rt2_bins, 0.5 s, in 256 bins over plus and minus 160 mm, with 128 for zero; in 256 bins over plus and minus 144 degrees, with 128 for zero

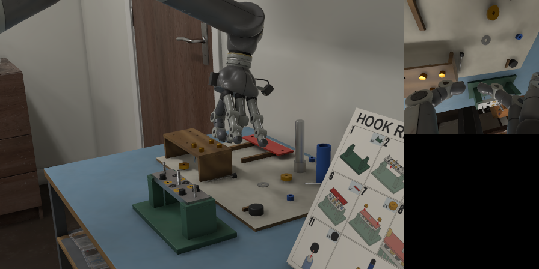R 676 -74 113, -33 -14 -93, -15 -97 20, 23, tips 0 -25 157, 30 125 157, 0 22 160, -30 123 159. Base. Camera -24 -1138 540, 49 82 -31, 85 -53 -5

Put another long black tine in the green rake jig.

0 142 132 111 128 117 103 216 128 128 128 128 128 128 128 128 128 128 128 128 128 128 128
